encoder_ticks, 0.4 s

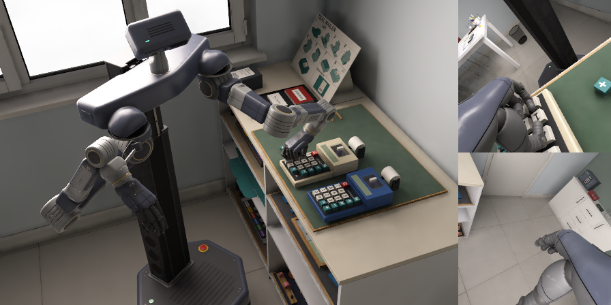R joints 104 69 -36 129 94 -109 15, 277 -365 319, 1 0 -100, 100 1 1, 96, tips 15 -12 123, 21 106 124, 4 106 125, -13 107 122, -28 104 102. L joints -4 82 112 83 -99 -101 155, 320 361 52, 0 0 -100, 57 82 0, 10, tips 18 -29 107, 18 -62 108, 7 -45 63, -11 -42 57, -22 -42 51. Torso joints 590. Base. Camera 1175 -1051 1406, -50 60 -62, 80 60 -7
3226,2829,1635,3520,3118,811,2218,96,15,-12,123,21,106,124,4,106,125,-13,107,122,-28,104,102,1999,2975,3325,2996,916,901,3808,10,18,-29,107,18,-62,108,7,-45,63,-11,-42,57,-22,-42,51,590,0,0,2048

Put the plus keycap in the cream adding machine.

3229,2824,1633,3523,3115,811,2215,96,15,-12,123,21,106,124,4,106,125,-13,107,122,-28,104,102,2033,2984,3314,3029,904,895,3780,20,17,-23,106,17,-71,107,7,-43,70,-11,-40,63,-21,-39,57,593,0,0,2048
